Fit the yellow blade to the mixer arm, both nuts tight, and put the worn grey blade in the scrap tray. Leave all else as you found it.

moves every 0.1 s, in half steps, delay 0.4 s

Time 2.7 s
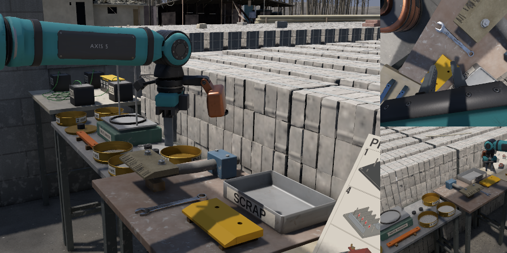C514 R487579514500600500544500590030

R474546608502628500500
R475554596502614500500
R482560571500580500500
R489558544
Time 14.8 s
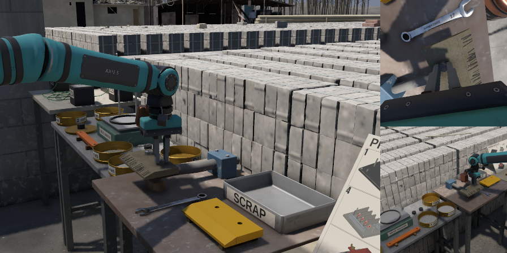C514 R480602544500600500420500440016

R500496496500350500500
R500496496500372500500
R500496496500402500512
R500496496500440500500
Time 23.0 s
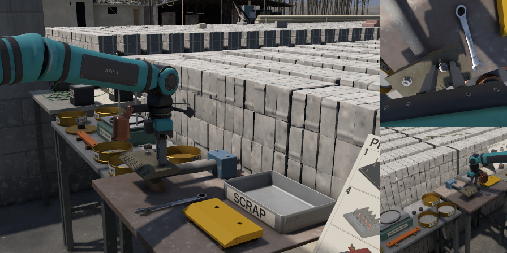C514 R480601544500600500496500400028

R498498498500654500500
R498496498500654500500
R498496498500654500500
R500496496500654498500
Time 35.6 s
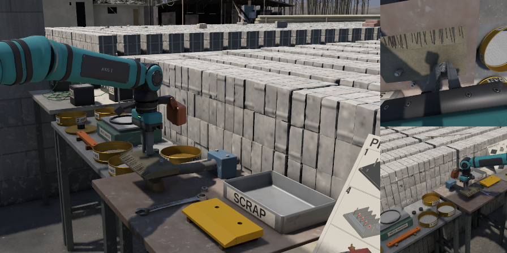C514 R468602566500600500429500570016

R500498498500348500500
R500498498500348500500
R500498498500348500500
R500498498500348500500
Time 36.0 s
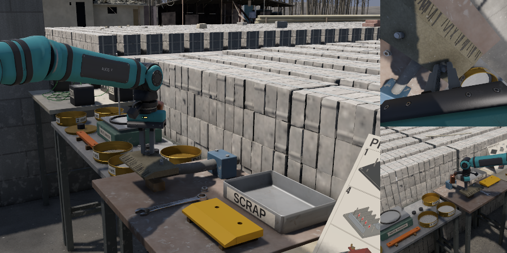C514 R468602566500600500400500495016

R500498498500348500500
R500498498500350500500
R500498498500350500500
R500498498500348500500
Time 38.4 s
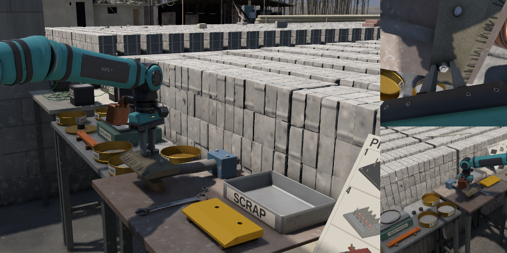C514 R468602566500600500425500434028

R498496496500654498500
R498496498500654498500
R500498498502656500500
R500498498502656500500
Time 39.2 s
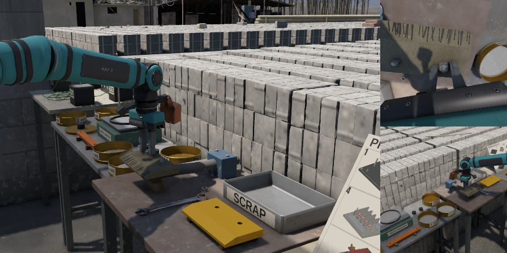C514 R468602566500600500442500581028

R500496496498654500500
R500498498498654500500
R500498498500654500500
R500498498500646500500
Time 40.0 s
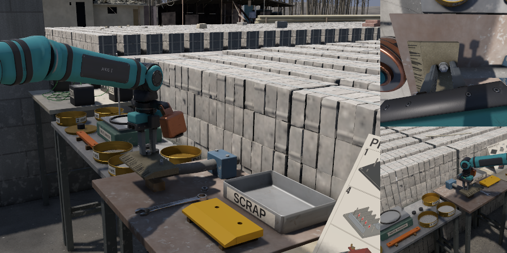C514 R468602566500600500586500550028

R498498498500504500472
hold
hold
R500498498
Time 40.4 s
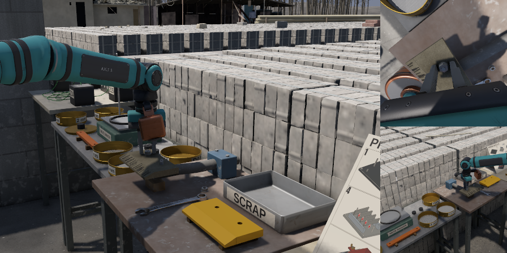C514 R468602566500600500599500512028

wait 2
R500498498500454500500
R500498498500408500500
R500498498500366500500
R500498498500352500500
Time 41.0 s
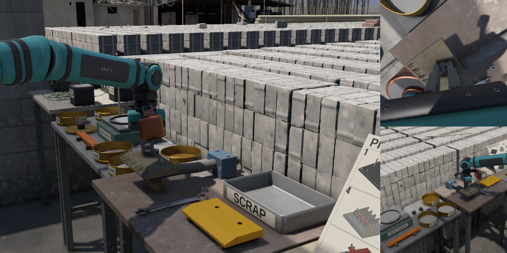C514 R468602566500600500599500512016

R500498498500348500500
R500498498500346500500
R498498498500346500500
R498498498500346500500
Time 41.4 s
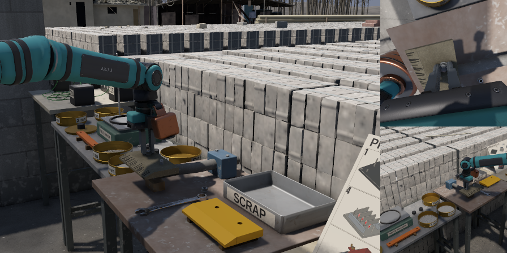C514 R468602566500600500577500564016

R498498498500346500500
R500498498500346500500
R500498496500346500500
R500498496500346500500
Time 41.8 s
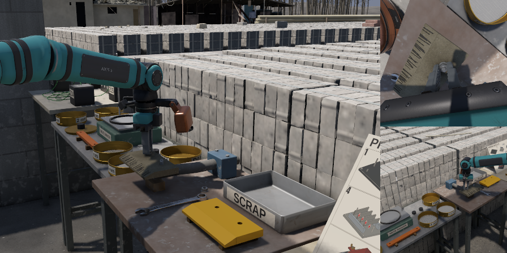C514 R468602566500600500505500600016

R500498496500346500500
R500498498500346500500
R500498498500346500500
R500498498500346500500
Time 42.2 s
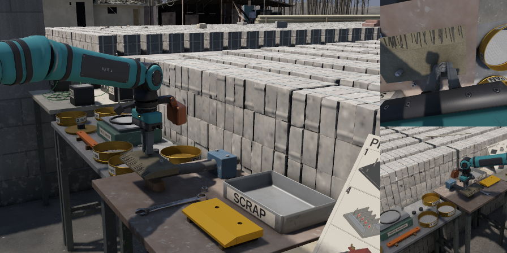C514 R468602566500600500429500571016

R500498498500346500500
R500498498500346500500
R500498498500346500500
R500498498500344500500
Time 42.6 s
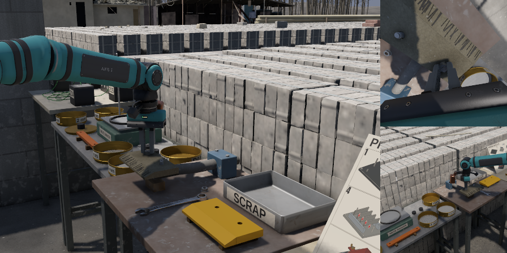C514 R468602566500600500401500485016

R500498498500344500500
R500498498500346500500
R500498498500346500500
R500498498500350500500
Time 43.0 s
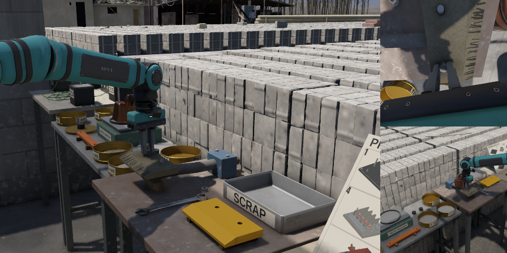C514 R468602566500600500445500416016

R500498498500372500500
R500498498500402500512
R500498498500442500500
R500498496500470500500
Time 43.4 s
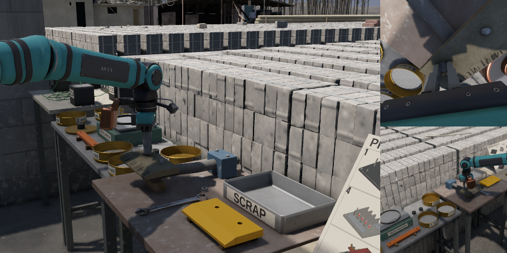C514 R468602566500600500525500403016

R498496496
R498496496500504500500
R498496498500546500500
R500496498500592500500
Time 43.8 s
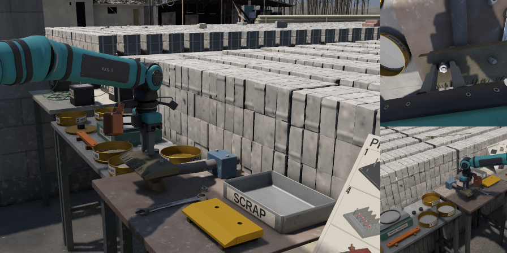C514 R468602566500600500555500417028

R500496498500630500500
R500496498500648500500
R500496498500654500500
R498498498500654500500
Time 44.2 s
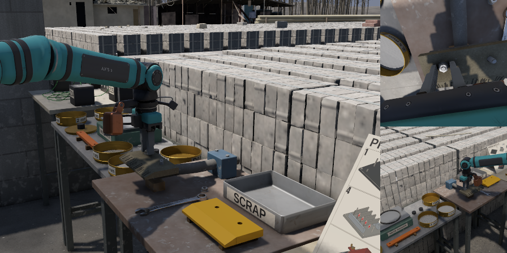C514 R468602566500600500541500409028

R498498496502654500500
R498498496502654500500
R500496496502654500500
R500496498500654500500
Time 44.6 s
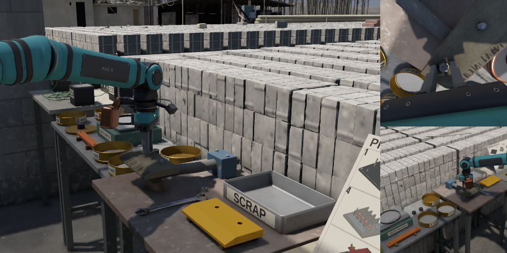C514 R468602566500600499462499407028

R500496498500654500500
R500498498500654500500
R498496498500656498500
R498496496500656498500
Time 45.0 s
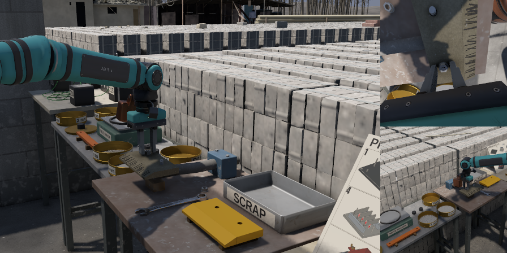C514 R468602566500600500406500466028

R498496498500654498500
R500498498500654500500
R500498498500654500500
R500498498500654500500
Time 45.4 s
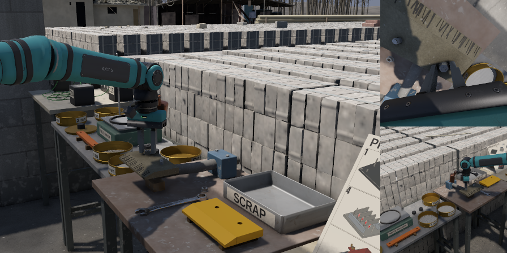C514 R468602566500600500412500547028

R498496498500654500500
R498496498500654500500
R500496498500654500500
R500498496500654500500
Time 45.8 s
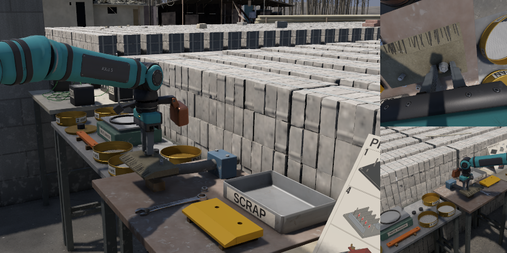C514 R468602566500600500486500599028

R500498496498654500500
R500498496498654500500
R500496498498646500500
R500496498500632500500
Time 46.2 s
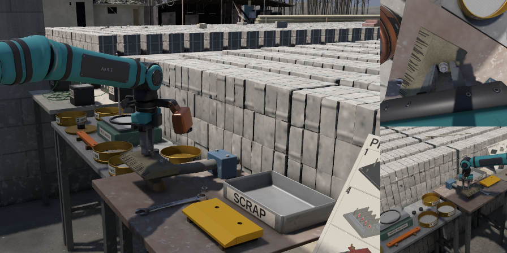C514 R468602566500600501556500583028

R498496498500592500500
R498498498500552500500
hold
R500498498500506500472
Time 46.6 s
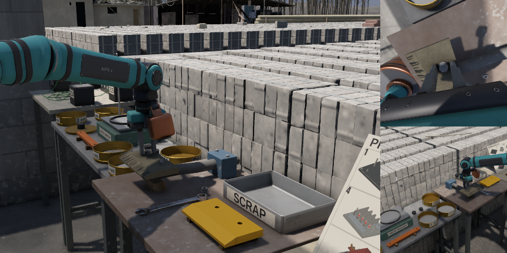C514 R468602566500600500598500518028

hold
hold
hold
hold
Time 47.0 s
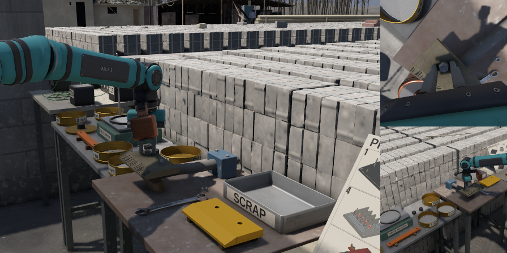C514 R468602566500600500600500495017

hold
R500496498500454500500
R500496498500408500500
R500496498500368500500
R500496498500354500500
R500496498500350500500
R500496498500348500500
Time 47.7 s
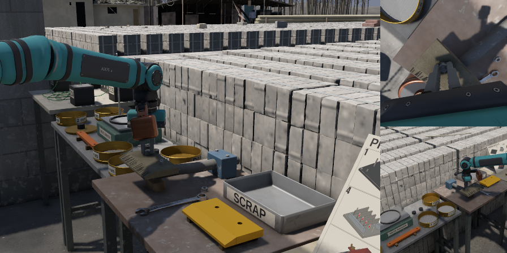C514 R468602566500600500600500504016

R500496498502348500500
R500496498502348500500
R500496498502348500500
R500496498502348500500
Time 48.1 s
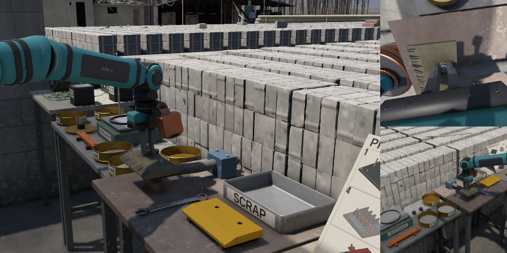C514 R468602566500600500569500573016

R500496498502348500500
R500496498502348500500
R500496498502348500500
R500496498500348500500
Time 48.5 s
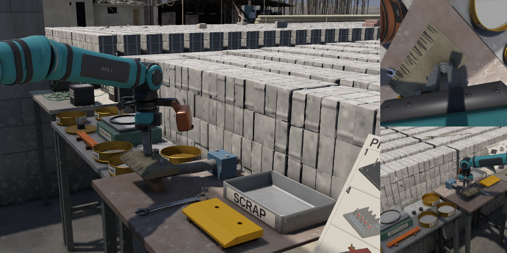C514 R468602566500600500493500600016

R500496498500348500500
R500496498500348500500
R500496498500348502500
R500496498500348502500
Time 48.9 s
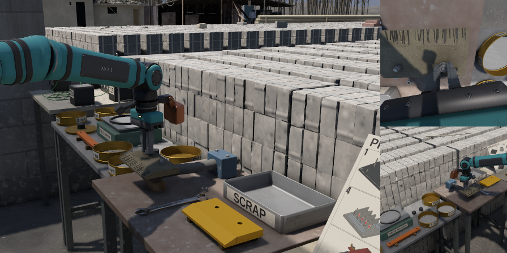C514 R468602566500600500422500563016

R500496498500348502500
R500496498500348500500
R500496498500348500500
R500496498500348500500
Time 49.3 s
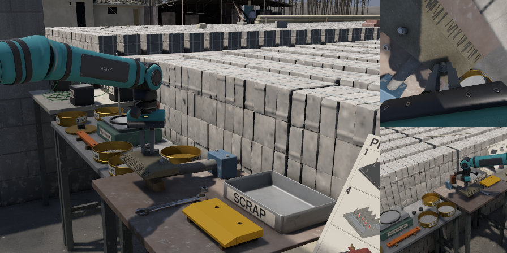C514 R468602566500600500401500486016

R500496498500348500500
R500496498500348500500
R500496498500348500500
R500496498500352500500
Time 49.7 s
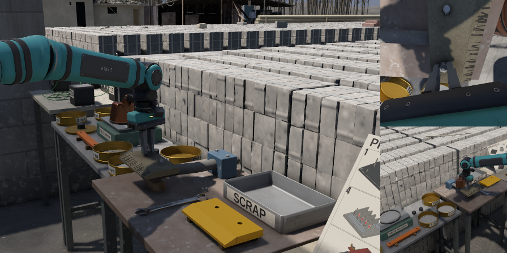C514 R468602566500600500452500412016

R500496498500374500500
R500496498500404500512
R500496498500442500500
hold
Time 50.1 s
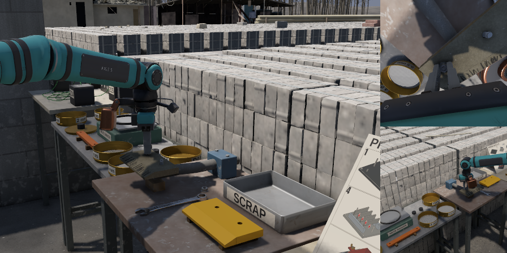C514 R468602566500600500532500405016

R498496496500490500500
R498496496500506500500
R498496496500546500500
R500498498500592500500
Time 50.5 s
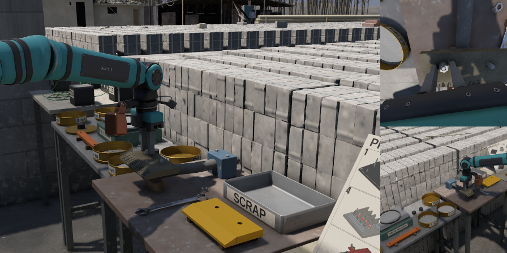C514 R468602566500600500568500427028

R500498498500630500500
R500498498500648500500
R498496498500652500500
R498496498500654500500
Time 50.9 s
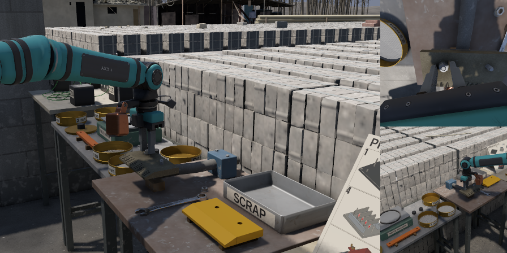C514 R468602566500600500561500421028

R498496498500654500500
R500498496502654500500
R500498496502654500500
R500498496502654500500
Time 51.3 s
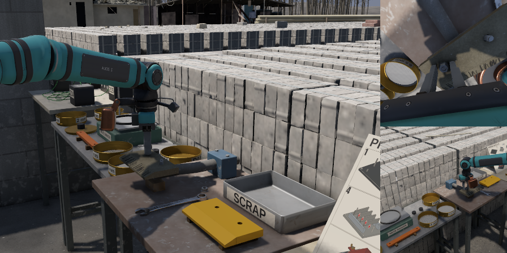C514 R468602566500600500488500401028

R500496498500654500500
R500496498500654500500
R500496498500654500500
R498496498500652498500
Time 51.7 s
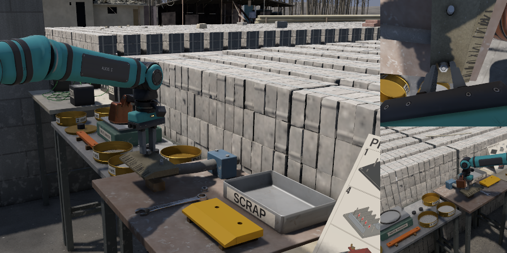C514 R468602566500600500413500451028

R498496496500646498500
R498498498500630498500
R500498498500592500500
R500498498500552500500
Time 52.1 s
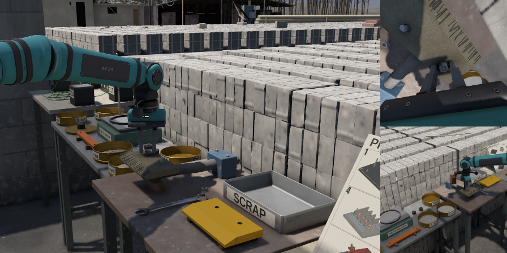C514 R468602566499600500402499522028

hold
R498496496500506500472
hold
hold
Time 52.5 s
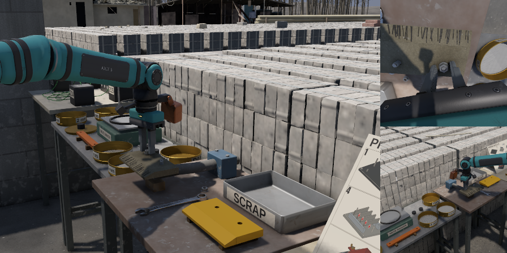C514 R468602566500600500438500579028

hold
R500496498500492500500
R500496498500454500500
R500496498500412500500
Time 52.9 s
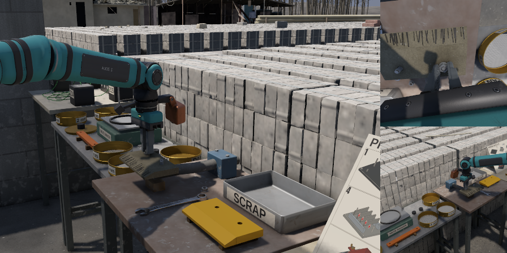C514 R468602566500600500441500580016

R500496498502376500500
R500496498502360500500
R500496498502354500500
R500496498500354500500
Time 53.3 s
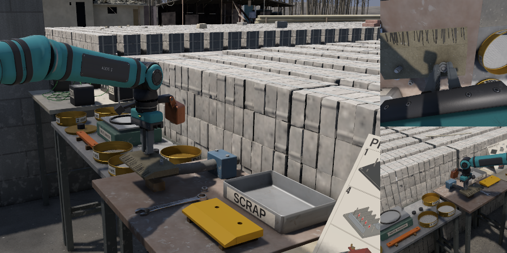C514 R468602566500600500427500569016

R500496498500354500500
R500496498500354500500
R500496498500352500500
R500496498500352500500
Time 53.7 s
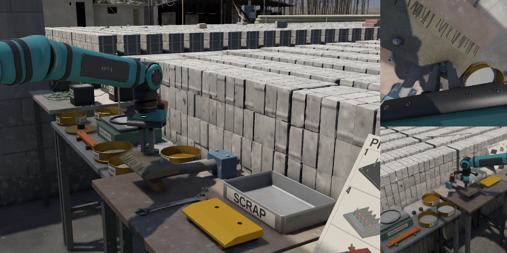C514 R468602566500600500400500499016

R498496498500352500500
R498496498500352500500
R498496498500352500500
R498496498500354500500
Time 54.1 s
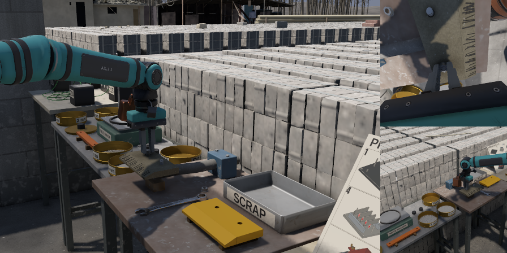C514 R468602566500600500424500435016

R500496498500354500500
R500496496500360500500
R500490496500396500500
R500486496
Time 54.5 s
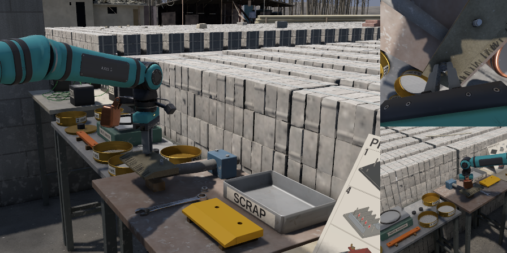C514 R468601566500600500494500400016

R498486498
R498490498
R498494498500498500500
hold
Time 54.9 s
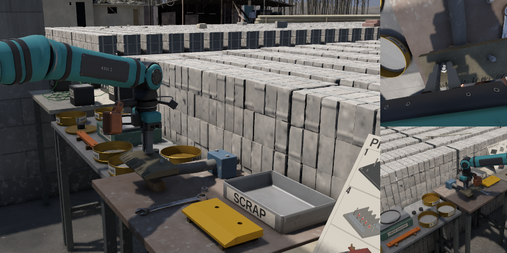C514 R468601566500600500559500420016

hold
hold
R500486498
R502476500500506500500
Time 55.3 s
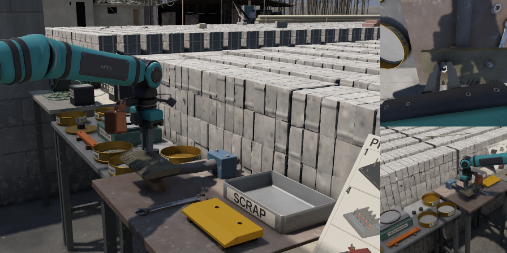C514 R468600566500600500564500423016

R516464516500530500500
R533462539500562500500
R558472570500598500500
R577486594500624500500
R591504608500638500500
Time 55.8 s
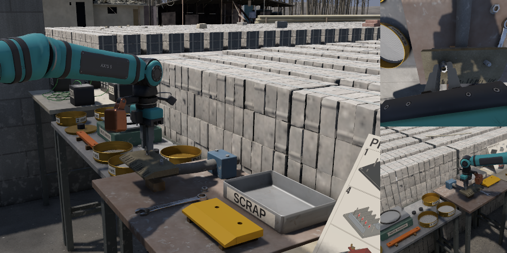C514 R469597567500600500558500419016

R591522610502644500500
R577558590502646500500
R554594564502646498500
R530622535502638498500
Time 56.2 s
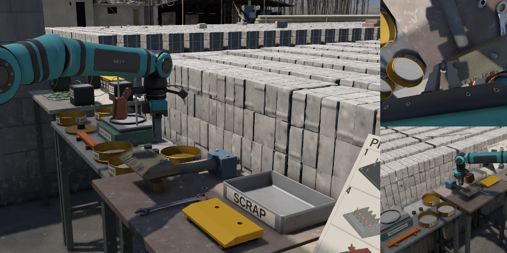C514 R481595581500600499497499400016

R512632515502620498500
R502620504502584500500
R500602498
R498568496
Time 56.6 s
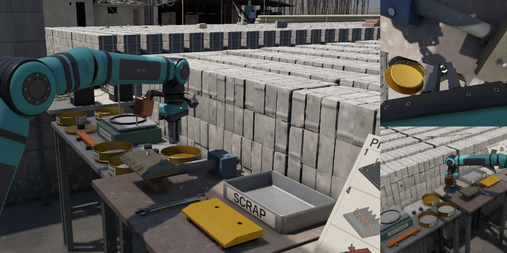C514 R489606591500600499434499424016

R498538496500504500519
hold
hold
hold
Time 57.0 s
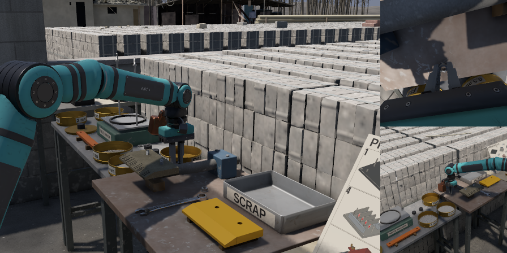C514 R490624592500600500412500453016

R500498498
hold
hold
R500474498
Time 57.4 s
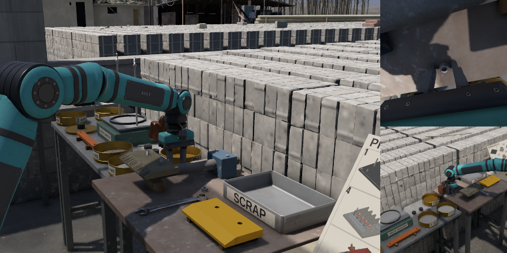C514 R490626592500600500412500453035

R500448498
R500406498
R497376494
R490360479
R479362460500500500540
R461390426500500500540
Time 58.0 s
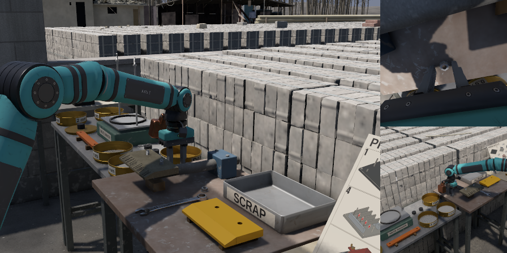C514 R490618592500600500412499453035

R446426397500500500540
R435460375500500500540
R430482363500500500535
R428492361
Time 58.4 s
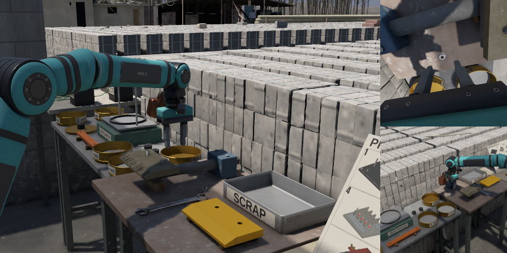C514 R488600588500600500412500453068

R430498365
R441506388
R458516416
R474516451
